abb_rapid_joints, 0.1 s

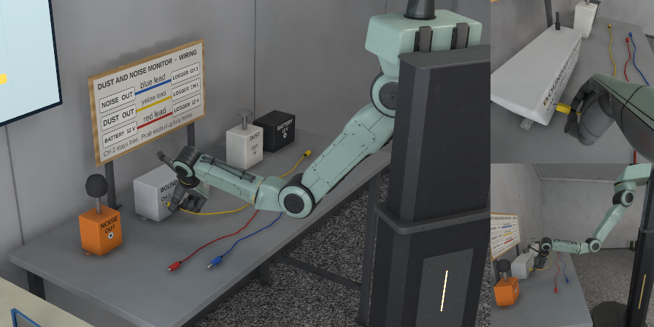R joints -44 30 72 -27 -87 110, 619 406 36, 21 42 -89, 53 -81 -26, 0, tips 21 42 128, 25 66 130, 8 52 86, -14 48 76. Torso joints 630. Base. Camera -1298 892 1120, 85 -31 -42, -35 -94 0
MoveAbsJ [-44.4,29.5,72.3,-26.7,-86.8,109.7], vmax, fine, tool0;
g_MoveTo 0.0;
Set_thumb [21.5,42.4,128.1];
Set_index [25.4,65.6,129.7];
Set_middle [8.2,51.8,86.2];
Set_ring [-13.6,48.4,76.3];
Set_torso [629.7];
Set_base [0.0,0.0,0.0];

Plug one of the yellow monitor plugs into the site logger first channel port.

MoveAbsJ [-44.2,31.4,69.3,-26.7,-85.3,110.0], vmax, fine, tool0;
Set_thumb [25.0,62.5,116.4];
Set_index [29.6,46.5,117.3];
Set_middle [8.2,51.9,82.2];
Set_ring [-13.6,48.4,73.5];
Set_base [0.1,0.0,0.0];
